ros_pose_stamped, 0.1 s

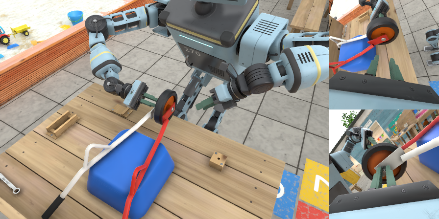R 474 29 135, -17 99 0, 87 14 -47, 12. L 433 208 196, 30 -64 -70, -84 17 -51, 30. Base. Camera 972 479 758, -55 -45 -70, -63 77 0
right_pose: {position: {x: 0.4742, y: 0.0295, z: 0.1354}, orientation: {x: -0.575, y: -0.412, z: -0.311, w: 0.635}}
right_gripper: {position: 0.0120}
left_pose: {position: {x: 0.4327, y: 0.2078, z: 0.1957}, orientation: {x: 0.521, y: -0.762, z: 0.380, w: 0.062}}
left_gripper: {position: 0.0298}
base: {forward: 0.0000, left: 0.0000, turn_left: 0.000}

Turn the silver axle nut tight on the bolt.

right_pose: {position: {x: 0.4741, y: 0.0294, z: 0.1336}, orientation: {x: -0.659, y: -0.263, z: -0.148, w: 0.689}}
right_gripper: {position: 0.0070}
left_pose: {position: {x: 0.4328, y: 0.2077, z: 0.1956}, orientation: {x: 0.521, y: -0.762, z: 0.380, w: 0.062}}
base: {forward: -0.0001, left: -0.0001, turn_left: 0.000}
